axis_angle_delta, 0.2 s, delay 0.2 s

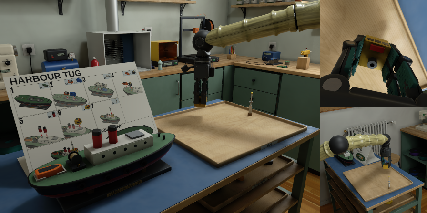R 780 -654 95, 0 0 -100, 29 -96 0, 42. Camera 363 333 407, 50 -80 -31, -85 -53 -1

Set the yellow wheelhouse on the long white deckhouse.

position: -0.4 10.6 2.5; rotation: 0.01 0.01 -1.00 27.4; gripper: 3.3
